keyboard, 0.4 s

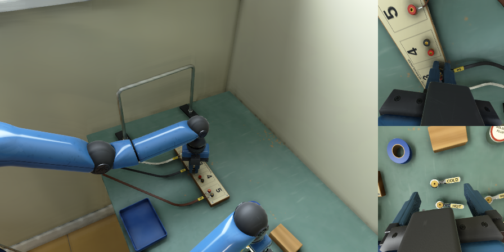R 225 795 334, 25 96 16, 57 -1 -82, 94. L 60 852 638, 0 100 -1, -100 0 2, 11. Camera 888, 3 70 71, 100 -5 0

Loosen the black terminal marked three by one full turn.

L> d9 w5 q51 x11
